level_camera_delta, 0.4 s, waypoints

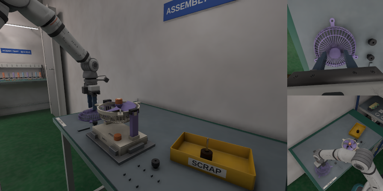R -279 212 750, 0 100 -1, 68 -1 -73, 48. Base. Camera 275, 0 19 98, 100 -1 0

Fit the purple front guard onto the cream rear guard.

R500509500501499500481
